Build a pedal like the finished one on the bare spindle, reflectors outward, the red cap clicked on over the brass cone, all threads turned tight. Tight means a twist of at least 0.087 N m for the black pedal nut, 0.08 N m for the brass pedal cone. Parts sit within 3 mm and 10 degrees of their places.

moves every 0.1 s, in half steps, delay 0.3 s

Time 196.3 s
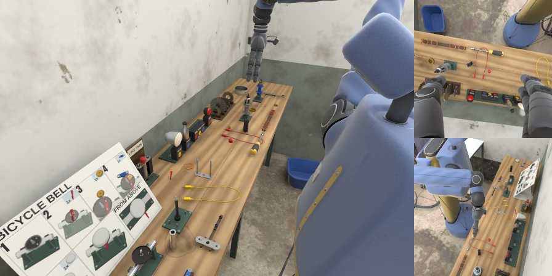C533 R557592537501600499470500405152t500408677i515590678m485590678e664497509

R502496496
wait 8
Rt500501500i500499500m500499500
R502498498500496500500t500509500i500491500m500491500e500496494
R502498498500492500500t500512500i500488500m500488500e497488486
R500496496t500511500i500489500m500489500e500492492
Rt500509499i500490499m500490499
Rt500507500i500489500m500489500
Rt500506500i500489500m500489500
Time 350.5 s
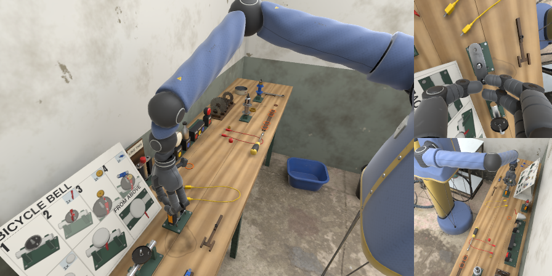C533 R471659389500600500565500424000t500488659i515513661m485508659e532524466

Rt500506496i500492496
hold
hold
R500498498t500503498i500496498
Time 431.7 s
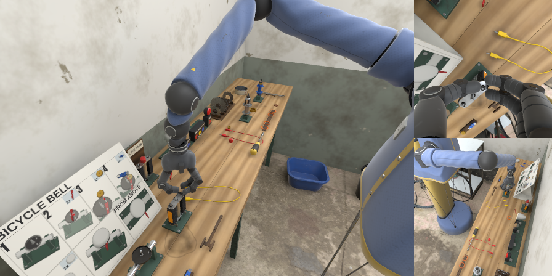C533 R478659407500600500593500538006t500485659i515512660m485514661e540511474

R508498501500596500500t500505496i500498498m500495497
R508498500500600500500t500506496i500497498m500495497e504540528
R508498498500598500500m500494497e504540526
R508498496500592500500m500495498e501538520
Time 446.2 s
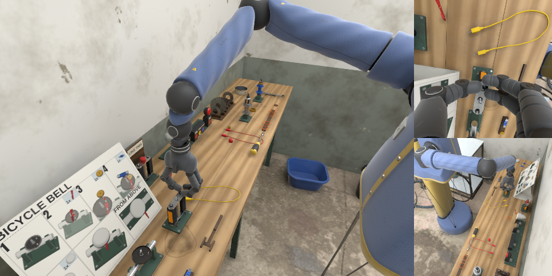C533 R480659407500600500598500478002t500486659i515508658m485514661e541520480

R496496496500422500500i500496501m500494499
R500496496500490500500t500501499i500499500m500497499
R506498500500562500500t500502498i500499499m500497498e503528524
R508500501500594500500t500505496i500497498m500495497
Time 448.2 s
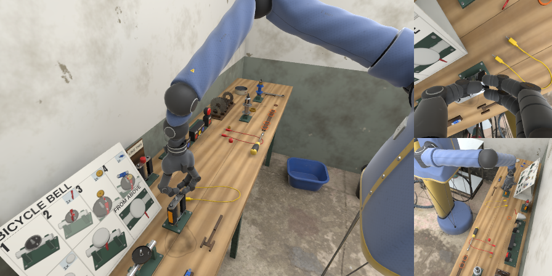C533 R478659406500600500580499561000t500487659i515507660m485512661e539510472

R508498498500598500500e501540522
R508498496500596498500t500506496m500494497e501542522
R506498496500576500500e501532516
R502498498500538500500t500506497
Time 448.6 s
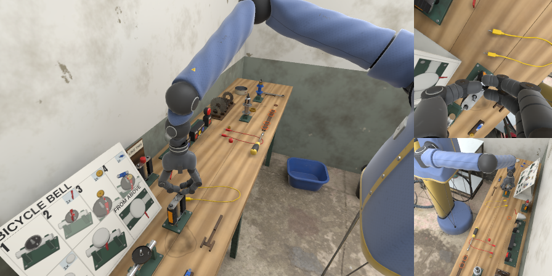C533 R479659407500600500600500507000t500487659i515506659m485512660e541516478

R502498496m500493497
hold
hold
R502500498500498500500t500504498m500495498
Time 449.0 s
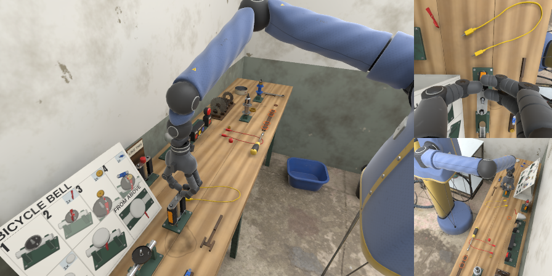C533 R480659407500600500589500455000t500488658i515504658m485513661e541522481

R500500498500490500500t500501500m500499500
R498498498502456500500t500499500i500501500m500501500
R496498498502422500500t500497500i500503500m500503500
R494498496500406500500t500496500i500504500m500504500e497468480
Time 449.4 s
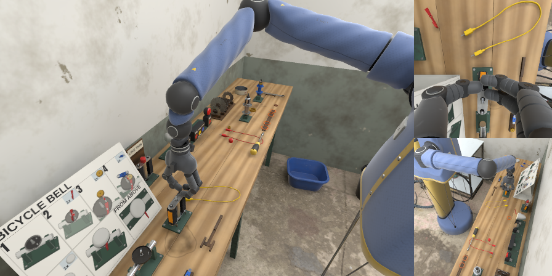C533 R480659407500600500589500455000t500488659i515504658m485513661e541522481

R494496496500404502500i500506501m500502500
R496496494500404502500t500506500i500500502m500494499
R496496494500406500500t500506500m500494499e494468470
R498498496500446500500m500494499
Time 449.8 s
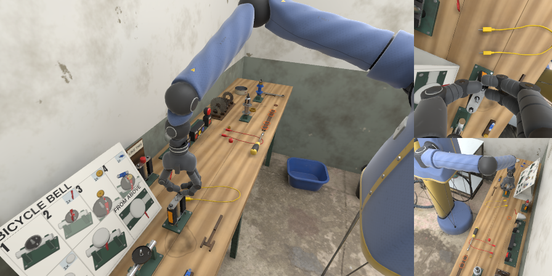C533 R479660407500600500600499504003t500486659i515506658m485515661e540517478

R502498498500524500500t500501498i500501500m500499499
R506498502500578500500t500503497i500500499m500497498
R508500503500596500500t500505496i500498499m500495497e504540530
R508498500500600500500t500507496i500496498m500494497e504538526
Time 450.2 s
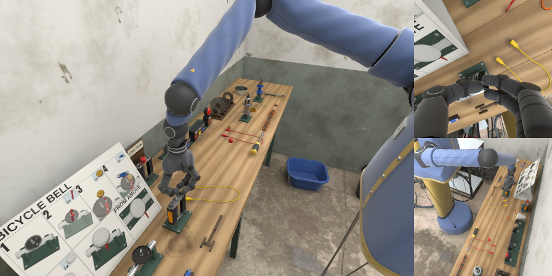C533 R478659406500600500580500560000t500488660i515507660m485513661e540510472

R510498495500598500500e504540526
R508498496500590500500t500505497m500494497e501538520
R506498496500556500500t500502499i500501500m500498499e499526508
R502498496500512500500t500499500i500503501m500501500
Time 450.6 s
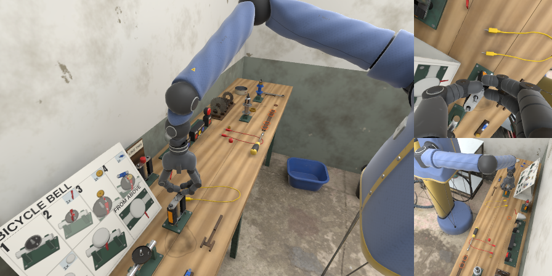C533 R479659407500600500600500507000t500488659i515506659m485513661e541517478

R498498498500464500500t500497500i500504501m500502500
R496498498502426500500t500496500i500505501m500504500
R494498496502408500500i500506501m500502500
R494498496500402500500i500506501m500500499e494464472
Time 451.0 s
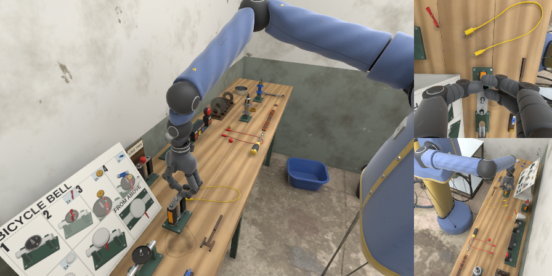C533 R480659407500600500590500456000t500488659i515505658m485513661e541522481

R496498496500402500500t500506499i500497501m500494499
R496496496500406502500
R498496496500440500500i500495500m500494499
R502496498500514500500t500501499i500500499m500499499
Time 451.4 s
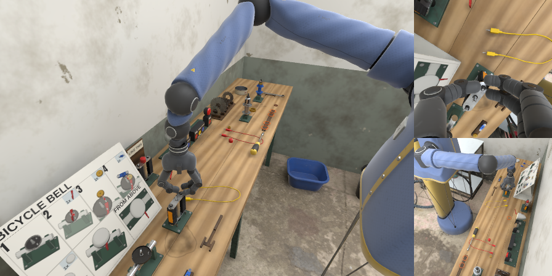C533 R479660407500600500598500520007t500484659i515511659m485516661e540515476

R506498500500576500500t500503497i500500499m500497498e504532526
R508500501500596500500t500505496i500498498m500495497
R508498500500598500500t500506495i500496498m500494496e504540528
R508498498500598500500t500506496e503538524
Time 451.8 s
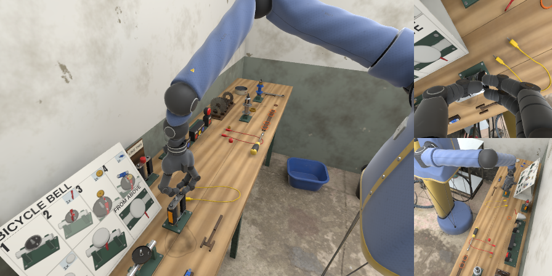C533 R478659406500600500585500553000t500488660i515507660m485513661e540512474

R508498496500594500500t500506497m500494497e501536518
R506498496500560500500t500502499i500501500m500497499e501528514
R502498496500518500500t500499500i500503501m500500501
R500498498502468500500t500497500i500504501m500502500
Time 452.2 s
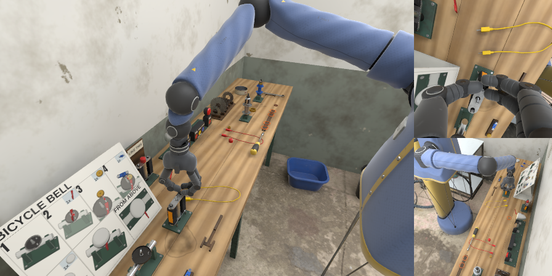C533 R480659407500600500598500480000t500488659i515505658m485513661e541519480

R496498498502426500500t500496500i500505501m500503500
R494498496500408500500i500506500m500502499e495470476
R494496496500404500500i500505501
R496496496500404500500t500506499i500497501m500494499
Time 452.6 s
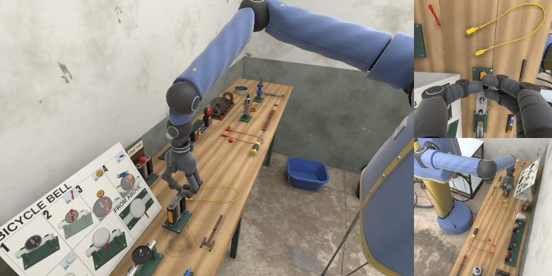C533 R480659407500600500594501465000t500487659i515507658m485513661e541521481

R496498496500406500500t500506500i500497502e494468472
R496498496500432500500i500496501
R502496498500506500500t500501499i500501500m500499499
R506498500500572500500t500502497i500499499m500497498
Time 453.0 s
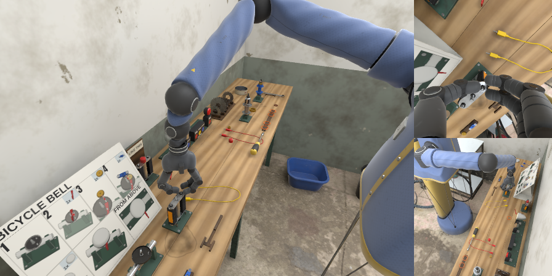C533 R479659406500600500593500536005t500485659i515512659m485514660e540514475

R508500501500596500500t500505496i500498498m500495497e504540530
R508498500500598500500t500506496i500496498m500495497e504538526
R508498498500596500500i500497498e503538524
R508498496500596500500t500506496i500497499m500493497
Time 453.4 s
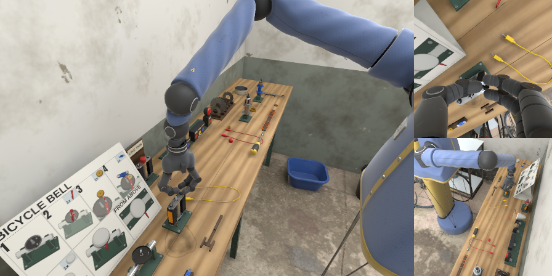C533 R478659407500600500592500538001t500487659i515509660m485512661e540514475

R506498496502568500500
hold
R502498496500504500500t500506496
hold
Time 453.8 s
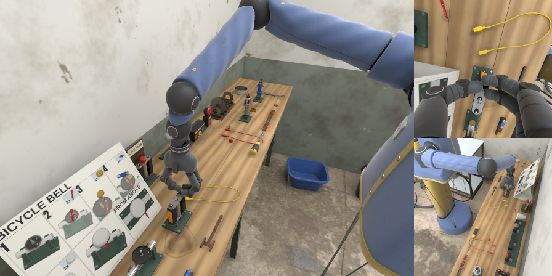C533 R480659407500600500597500474000t500488659i515506658m485513661e541521481

Rt500506497
R500498498500498500500t500503499m500497499
R500498496500496500500t500499500m500501500
R500498498500468500500t500498500i500502500m500502500
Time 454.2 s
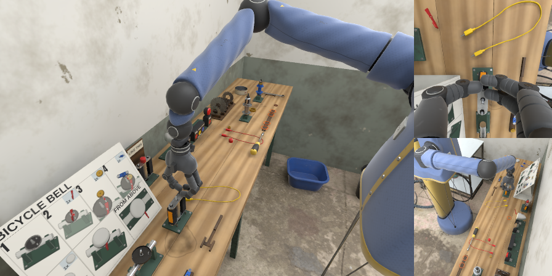C533 R480659407500600500589500454000t500488659i515504658m485513661e541523482

R496498498502430500500t500496500i500504500m500503500
R494498498502410500500i500505500e492468474
R494496496500404500500i500507501m500500499
R496496496500402500500t500506499i500499502m500494499e496464474
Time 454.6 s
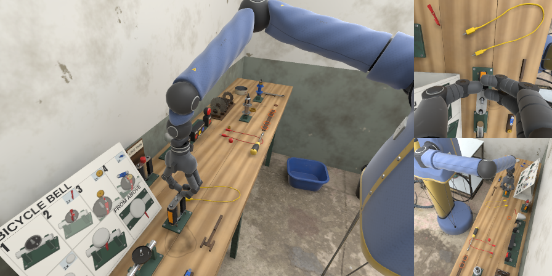C533 R480659407500600500593500464000t500487659i515504658m485513661e541522481

R496498496500406502500
R496496494500428502500i500497502
R502498498500500500500t500501499i500501500m500499499
R506498502500568500500t500502497i500500499m500496497e501528520
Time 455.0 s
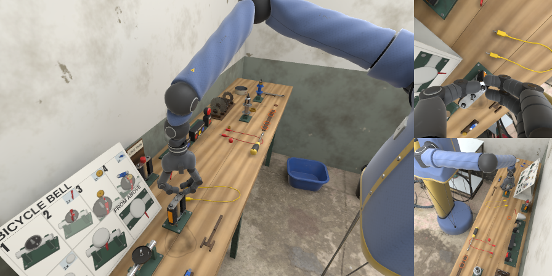C533 R479660407500600500594500535005t500485659i515510659m485514661e540514475

R508498501500594500500t500505496i500498498m500494496
R508498500500598500500t500507496i500497498
R508498496500598500500i500497498m500494497e504542526
R508498494500596500500e501538518
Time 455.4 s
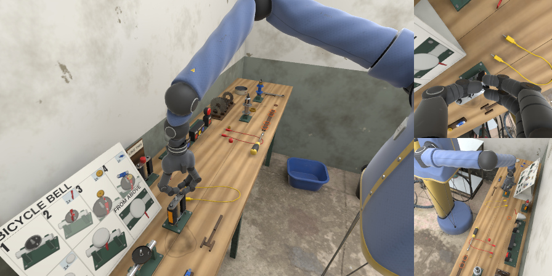C533 R478659407500600500592500540001t500487659i515508660m485513661e540513475

R506498496500568500500t500499500i500502500m500499500e501530514
R502498496t500496502i500504501m500504502
R500500498500478500500t500494502i500505501m500506502
R496498498500434500500t500494501i500506501m500507501
